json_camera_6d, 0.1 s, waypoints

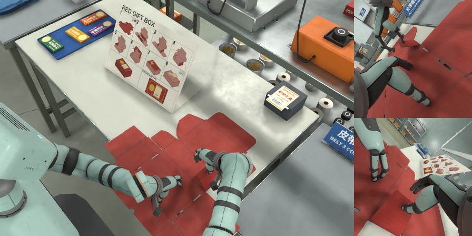R 89 164 1165, -10 50 86, -60 -72 35, 40, tips 12 13 104, 18 66 105, 4 66 105. L -25 256 1149, 1 59 81, -74 54 -39, 81, tips 13 11 103, 18 -89 104, 3 -90 105. Base. Camera 1870, -1 -62 -78
{"right": {"position": [0.089, 0.164, 1.165], "rotation": [-0.797, 0.476, -0.372, -0.595, -0.722, 0.353], "gripper": 0.040, "thumb": [0.012, 0.013, 0.104], "index": [0.018, 0.066, 0.105], "middle": [0.004, 0.066, 0.105]}, "left": {"position": [-0.025, 0.256, 1.149], "rotation": [0.669, 0.596, -0.444, -0.743, 0.545, -0.389], "gripper": 0.081, "thumb": [0.013, 0.011, 0.103], "index": [0.018, -0.089, 0.104], "middle": [0.003, -0.090, 0.105]}, "base": [0.000, 0.000, 0.000]}

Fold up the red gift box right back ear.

{"right": {"position": [0.074, 0.168, 1.199], "rotation": [-0.786, 0.489, -0.379, -0.618, -0.633, 0.466], "gripper": 0.038, "thumb": [0.013, 0.015, 0.104], "index": [0.018, 0.066, 0.105], "middle": [0.004, 0.065, 0.105]}, "left": {"position": [-0.026, 0.259, 1.153], "rotation": [0.669, 0.596, -0.444, -0.743, 0.543, -0.391], "gripper": 0.081, "thumb": [0.014, 0.009, 0.103], "index": [0.018, -0.090, 0.104], "middle": [0.004, -0.088, 0.107]}, "base": [0.000, 0.001, -0.001]}
